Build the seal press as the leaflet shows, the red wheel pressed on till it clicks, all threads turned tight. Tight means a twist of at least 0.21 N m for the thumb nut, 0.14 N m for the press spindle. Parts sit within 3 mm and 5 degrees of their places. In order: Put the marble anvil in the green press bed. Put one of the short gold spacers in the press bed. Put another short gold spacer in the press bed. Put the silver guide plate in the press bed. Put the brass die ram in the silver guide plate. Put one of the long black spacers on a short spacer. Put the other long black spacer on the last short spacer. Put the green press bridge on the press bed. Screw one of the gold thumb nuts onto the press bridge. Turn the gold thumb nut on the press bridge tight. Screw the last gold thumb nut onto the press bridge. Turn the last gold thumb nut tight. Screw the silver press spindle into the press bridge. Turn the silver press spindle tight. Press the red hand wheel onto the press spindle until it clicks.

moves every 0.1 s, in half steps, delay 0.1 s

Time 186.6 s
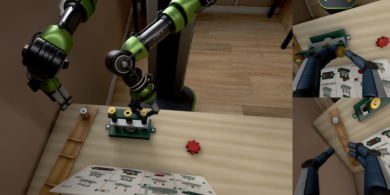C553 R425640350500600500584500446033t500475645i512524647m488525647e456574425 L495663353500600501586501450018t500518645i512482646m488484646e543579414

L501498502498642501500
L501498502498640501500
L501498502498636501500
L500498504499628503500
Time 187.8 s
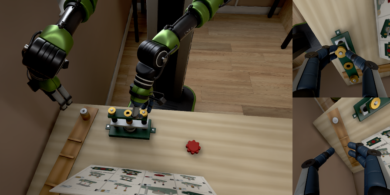C553 R425640350500600500584500446033t500475645i512524647m488525647e456574425 L495663353501600499444500417018t500518645i512482646m488484646e562584428

L501498502501490502500t500499500i500501500m500501500
L503496501501468502500t500501500i500499500m500499500
L503496501501444502500t500503500i500497500m500497500
L503496501501414502500t500503500i500496500m500496500
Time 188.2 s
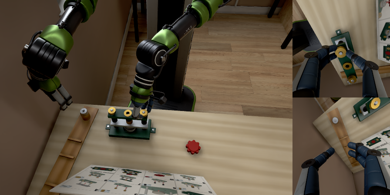C553 R425640350500600500584500446033t500475645i512524647m488525647e456574425 L495663353501600500453501412021t500521645i512481647m488482647e562584428

L503496501500392500500t500504500i500495500m500494500
L501496502498374501500t500505500
L501496502497364499500t500503500
L500496500497358499500t500501500
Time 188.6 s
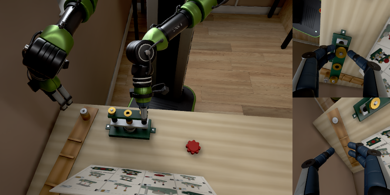C553 R425640350500600500584500446033t500475645i512524647m488525647e456574425 L495663354500600501514501401032t500526645i512476647m488477647e557584425

L500498500499356498500
L501498502500354500500
L502498503500354500500
L502498503502354499500
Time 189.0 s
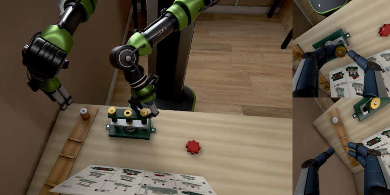C553 R425640350500600500584500446033t500475645i512524647m488525647e456574425 L495663354499600500584501446033t500526645i512476647m488476647e546580417

L502498503502354499500
L502498503502354499500
L502496503502356499500
L502496503503356501500
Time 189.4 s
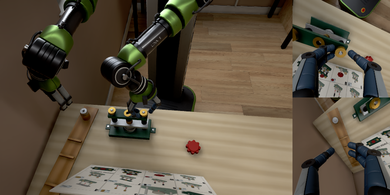C553 R425640350500600500584500446033t500475645i512524647m488525647e456574425 L495663354499600499596501529033t500526645i512476647m488476647e537574406

L502496503501356502500
L502498503501354502500
L501498502500354500500
L499498503500354500500
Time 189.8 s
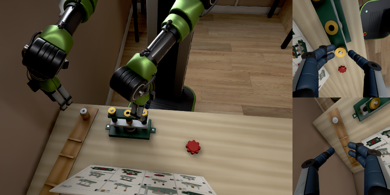C553 R425640350500600500584500446033t500475645i512524647m488525647e456574425 L495663354499600499541501591033t500526645i512476647m488476647e538573400

L499498503503356501500
L499498503501356502500
L501498502501356502500
L501500502501354502500
